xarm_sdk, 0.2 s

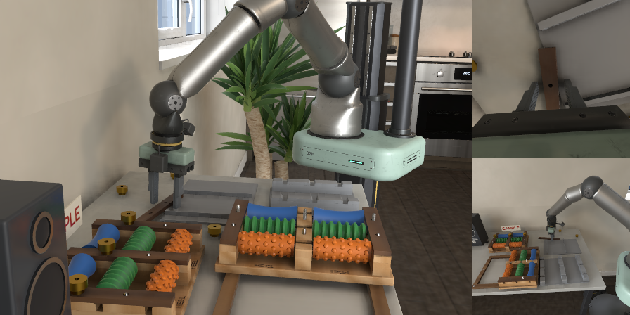R 631 -104 20, 0 -6 -100, -29 96 -6, 45. Base. Camera 1411 676 409, -77 -58 -26, -61 80 2
arm.set_servo_cartesian([630.8, -104.5, 19.8, -176.8, -1.1, -163.3])
arm.set_gripper_position(347)
base.move(0.0, 0.0, 0.0)

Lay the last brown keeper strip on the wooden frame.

arm.set_servo_cartesian([630.2, -105.3, 17.8, -176.8, -1.1, -163.3])
arm.set_gripper_position(38)
base.move(0.0, 0.1, 0.0)
